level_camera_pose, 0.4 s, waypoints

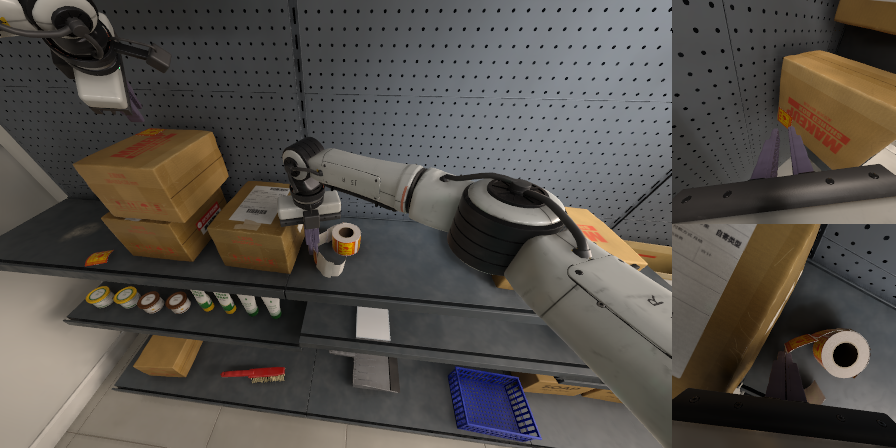R -60 432 397, -2 100 9, 98 0 21, 0. L -422 130 508, -44 61 65, 15 77 -62, 17. Base. Head 5 41. Camera 1370, 0 66 75, 100 0 0
R485608349498600509598500521000 L395532377456561565515577438017 B500500500 E500500

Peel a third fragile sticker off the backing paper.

L408533366461564566541576450017
